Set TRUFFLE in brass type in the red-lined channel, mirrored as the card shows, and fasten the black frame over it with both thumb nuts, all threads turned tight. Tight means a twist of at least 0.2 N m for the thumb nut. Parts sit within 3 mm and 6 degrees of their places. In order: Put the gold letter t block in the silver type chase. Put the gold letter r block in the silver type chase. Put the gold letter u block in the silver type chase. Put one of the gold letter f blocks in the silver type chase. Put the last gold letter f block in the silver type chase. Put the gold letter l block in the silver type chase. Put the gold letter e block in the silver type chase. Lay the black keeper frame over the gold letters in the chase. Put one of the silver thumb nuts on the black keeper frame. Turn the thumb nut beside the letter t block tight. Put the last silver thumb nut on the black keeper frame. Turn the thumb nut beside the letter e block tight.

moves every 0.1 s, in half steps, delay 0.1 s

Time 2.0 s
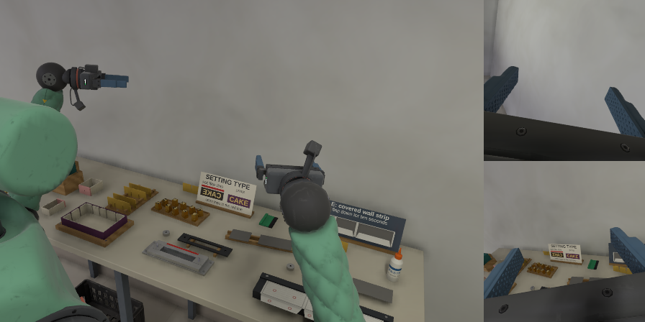C525 R530586441495507600600505505110e567692336 L413569543597507522478510597110e323682504

R500454496e497460503 L500452496e501458502
R500456496e496462502 L500454496e502460499
R498454496e496460502 L500454496e502460499
R498452496e499458503 L500452496e500456500
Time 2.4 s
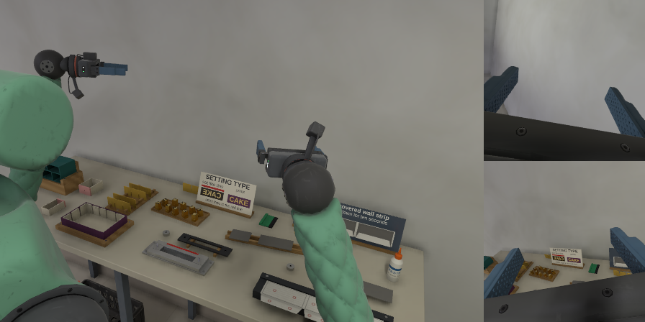C525 R530576441495507600600505505110e567683336 L414559543597507522478510597110e323672504

R500454496e496460502 L498454496e500458500
R500460496e496464500 L498458496e504464498
R498464496e492468497 L500462496e505468496
R498472496e491476495 L500470496e504474494
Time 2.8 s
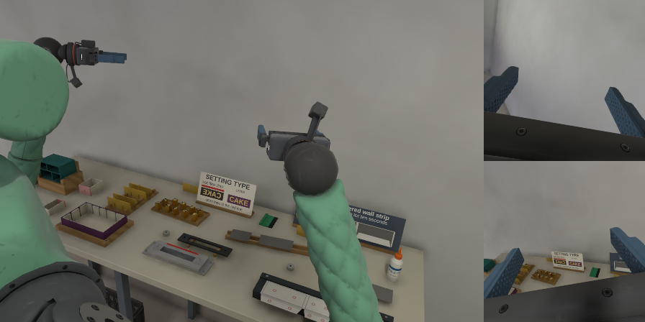C525 R530567441495507600600505505110e567674336 L414550543597507522478510597110e323663504

R500482496e493486499 L498480496e503486497
hold
hold
hold
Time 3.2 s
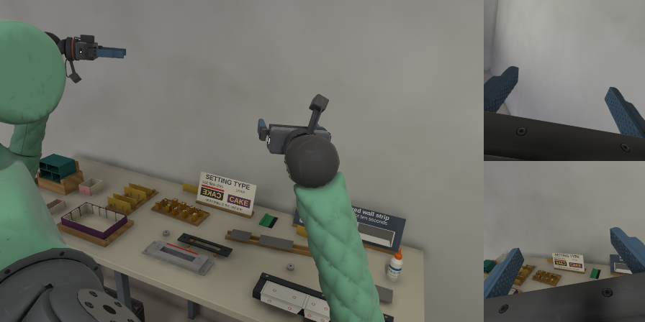C525 R530565441495507600600505505110e566670335 L413548543597507522478510597110e323660503

hold
L500494494
L500498494503500501500
L502514499509500507500
